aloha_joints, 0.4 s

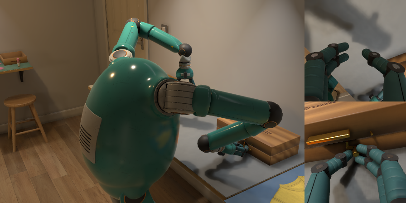R joints 84 43 -122 125 -14 -99 -129, 447 -147 30, 92 2 -38, -3 -99 -13, 4, tips 0 -13 145, 12 10 146, -12 6 145. L joints 119 80 -109 121 -78 68 29, 404 253 173, 0 0 -100, 87 -49 0, 24, tips 0 21 146, 12 -20 147, -12 -20 147. Torso joints 462. Base. Camera -540 -1087 796, 45 81 -37, 87 -50 -2
[2.077, 1.400, -1.898, 2.114, -1.353, 1.189, 0.512, 0.19, 0.000, 0.021, 0.146, 0.012, -0.020, 0.147, -0.012, -0.020, 0.147, 1.458, 0.743, -2.136, 2.190, -0.242, -1.731, -2.252, 0.03, 0.000, -0.013, 0.145, 0.012, 0.010, 0.146, -0.012, 0.006, 0.145, 0.462, 0.000, 0.000, 0.000]

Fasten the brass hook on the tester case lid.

[2.077, 1.398, -1.898, 2.113, -1.353, 1.189, 0.513, 0.19, 0.000, 0.021, 0.146, 0.012, -0.020, 0.147, -0.012, -0.020, 0.147, 1.360, 0.868, -2.008, 2.251, -0.326, -1.683, -1.941, 0.00, 0.000, -0.010, 0.144, 0.012, 0.009, 0.145, -0.012, 0.005, 0.145, 0.462, 0.000, 0.000, 0.000]
